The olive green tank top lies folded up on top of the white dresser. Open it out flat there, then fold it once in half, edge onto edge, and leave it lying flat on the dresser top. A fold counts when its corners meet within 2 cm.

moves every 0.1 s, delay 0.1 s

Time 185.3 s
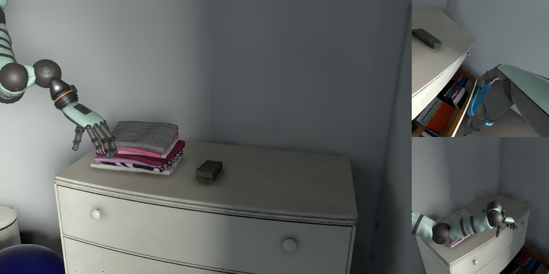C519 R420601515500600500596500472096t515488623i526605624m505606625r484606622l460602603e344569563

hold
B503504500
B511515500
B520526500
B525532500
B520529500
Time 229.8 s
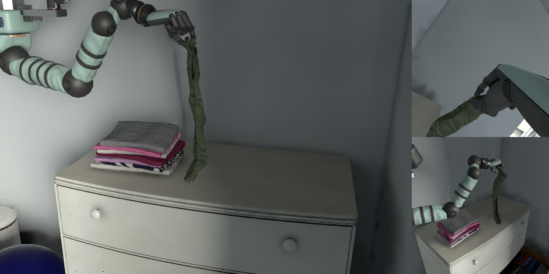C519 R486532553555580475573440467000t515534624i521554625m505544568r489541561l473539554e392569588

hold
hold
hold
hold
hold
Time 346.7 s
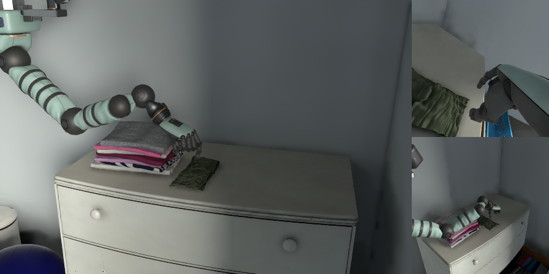C519 R485623560515599499591486462029t515516624i523577625m505544574r489540566l473538559e384606596

R510501526499504501500t500502500i500497500m500499500l500500501
R509501524499503501500t500498501i500501501m500500501r500500502l500500501
R507502521500503501500t500503500i500497500r500500501
R505502518500504501500t500499500i500501500
R506502519500504501500t500499500i500501500
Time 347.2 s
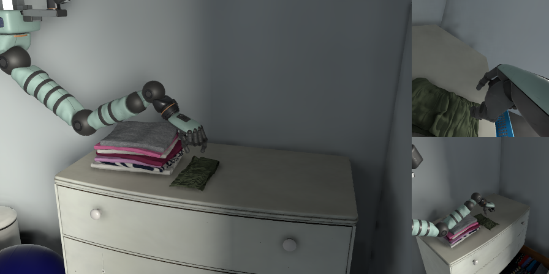C519 R490623573514599498588487455023t515520624i523572625m505543574r489540566l473538560e388611612

R506504523500504501500t500499500i500501500
R507506524500506502500
R507507527501507503500t500503500i500497500
R508507530501507503500t500508499i499493499m500500498r500500498l500500498
R508507532501507503500t500502500i500499500m500501500r500500499l500501500
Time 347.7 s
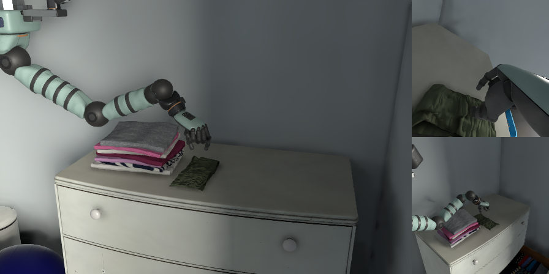C519 R493626587510599499584490446022t515521624i523572625m505543574r489540566l473538559e396607626

R508507533501507503500t500499500m500500501r500500501l500500501
R505505524501506503500m500500501r500500501l500500501
R502502510
Rt500499500
R500500499
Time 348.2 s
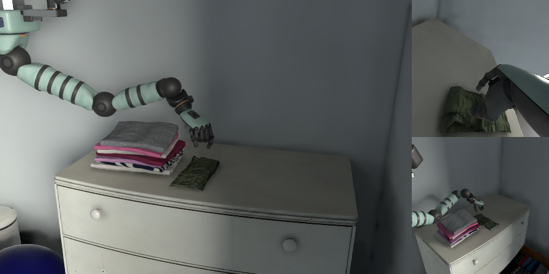C519 R495629598506600499579495439022t515521624i523572625m505544574r489540566l473538560e401600636

hold
hold
R500501501500499500500t500499500i500501500
R501509506500496500500t500496500i500504500
R502517511500492500500t500495500i500505500
R501521513501491501500
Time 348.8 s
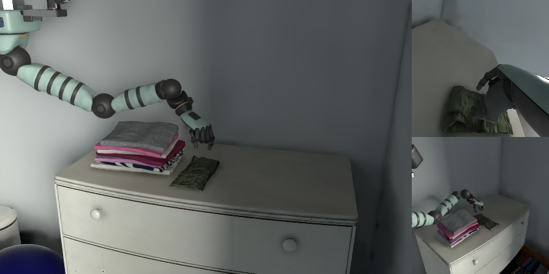C519 R496631600506600500582495442025t515519624i523574625m505544574r489540566l473538560e400602636

R501520513501491501500t500498500
R502518510501493500500
R501516507501496500500
R500514504500498500500
R500514503500498500500
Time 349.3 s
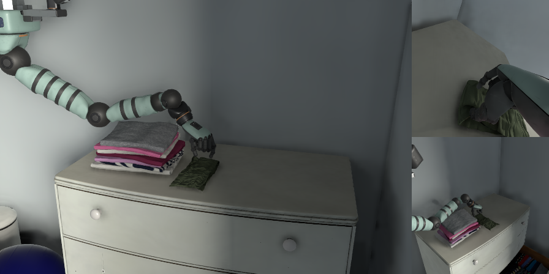C519 R497641606504600501588497453029t515516624i523577625m505544574r489540566l473538560e395611635

R500513502
R500512501
R500508501
hold
R500501500500499500500
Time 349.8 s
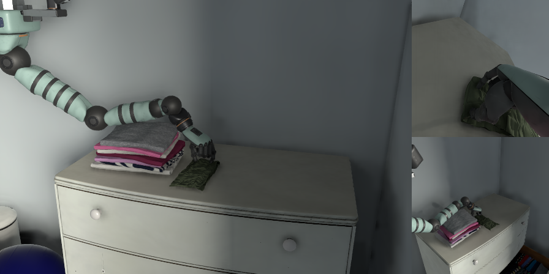C519 R497647606504600501589497454029t515516624i523577625m505544574r489540566l473538560e393614635

R499499500
R498489500
R498478500t500501500
R499473497500501499500i500499500
R499476492500503499500
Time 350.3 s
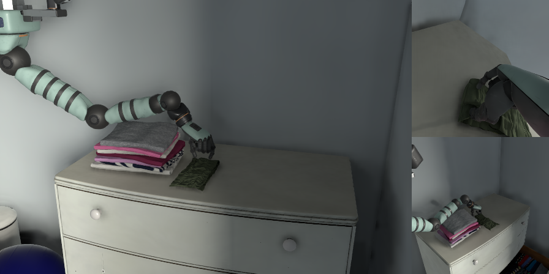C519 R496640606505600501589496455029t515517624i523577625m505544574r489540566l473538560e394613635

R498480486499505499500t500503500i500497500
R498482480499506499500t500508499i499492499m500500498r500500498l500500498
R498483477499507499500t500500501i500500501m500499500r500500501l500499500
R498485478499507499500t500499500i500501500m500500501r500500501l500500501
R499491488499504499500m500500501r500500501l500500501
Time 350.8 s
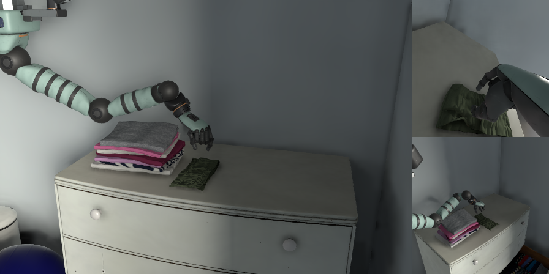C519 R495630597508600500584494446023t515520624i523573626m505543574r489540566l473537559e398606634

R500497496t500499500
hold
hold
hold
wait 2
R495503482501499498500t500501500
